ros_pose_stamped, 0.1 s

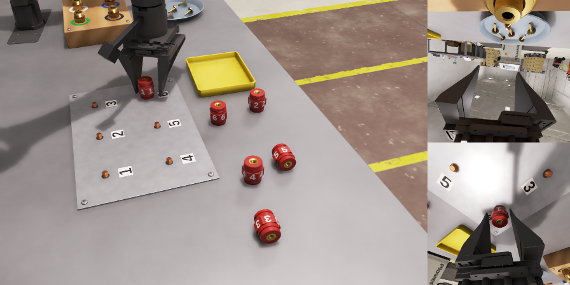R 349 -72 20, 0 1 -100, -94 35 1, 43. L 358 296 106, 89 -6 -46, 10 99 7, 75. Camera 395 -759 435, 8 78 -63, 99 -12 -2
right_pose: {position: {x: 0.3488, y: -0.0720, z: 0.0199}, orientation: {x: -0.570, y: 0.821, z: 0.006, w: 0.002}}
right_gripper: {position: 0.0432}
left_pose: {position: {x: 0.3585, y: 0.2959, z: 0.1064}, orientation: {x: 0.062, y: 0.852, z: 0.001, w: 0.520}}
left_gripper: {position: 0.0750}

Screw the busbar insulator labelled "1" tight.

right_pose: {position: {x: 0.3482, y: -0.0734, z: 0.0218}, orientation: {x: -0.735, y: 0.678, z: 0.005, w: 0.004}}
